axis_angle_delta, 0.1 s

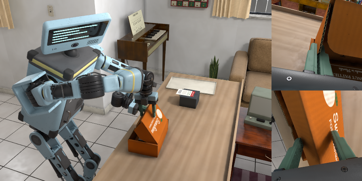R 523 -31 172, 8 0 -100, 100 1 8, 56. L 508 84 117, 98 -1 -20, -1 -100 -1, 2. Base. Camera 858 -1157 935, -29 83 -47, 95 32 -2

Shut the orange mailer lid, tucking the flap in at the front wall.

right position: 0.2 -0.1 -0.2; gripper: 5.2
left position: 0.0 0.0 -0.1; rotation: -0.02 0.95 0.31 0.7; gripper: 0.3
base: 0.0 0.0 0.0
